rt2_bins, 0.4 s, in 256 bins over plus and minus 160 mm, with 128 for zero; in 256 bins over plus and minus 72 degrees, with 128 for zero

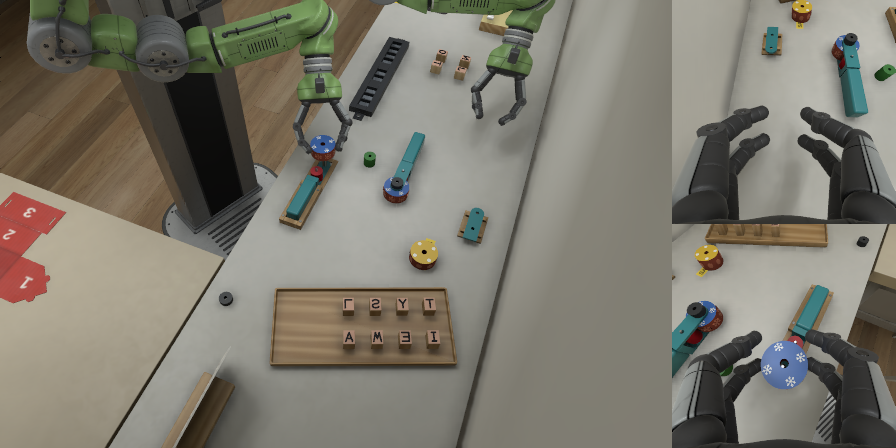R 397 56 80, 53 -41 -74, -60 -80 0, 48, tips 18 -32 147, 18 32 146, -18 33 147, -18 -33 147. L 595 378 96, 28 -59 -75, -90 -43 0, 35, tips 18 26 147, 18 -25 146, -18 -25 147, -18 25 146. Base. Camera 961 -431 874, -41 38 -83, 68 73 0

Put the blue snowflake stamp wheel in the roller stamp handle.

0 128 130 119 128 128 128 158 128 128 128 128 128 128 128 128 128 128 128 128 128 128 128 128 128 128 185 128 128 128 128 128 128 128 128 128 128 128 128 128 128 128
